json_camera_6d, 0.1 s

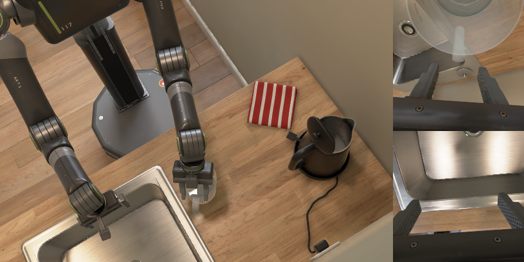R -259 244 1347, 9 34 94, -86 50 -10, 110. L -5 190 1350, 4 76 64, 99 5 -11, 55. Camera 1508, -9 -34 -94
{"right": {"position": [-0.259, 0.244, 1.347], "rotation": [0.498, 0.799, -0.338, -0.863, 0.497, -0.097], "gripper": 0.110}, "left": {"position": [-0.005, 0.190, 1.350], "rotation": [0.117, -0.644, 0.756, 0.992, 0.046, -0.114], "gripper": 0.055}}

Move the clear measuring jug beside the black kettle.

{"right": {"position": [-0.259, 0.244, 1.347], "rotation": [0.498, 0.798, -0.339, -0.863, 0.496, -0.097], "gripper": 0.110}, "left": {"position": [-0.004, 0.215, 1.376], "rotation": [0.117, -0.643, 0.757, 0.992, 0.045, -0.115], "gripper": 0.055}}
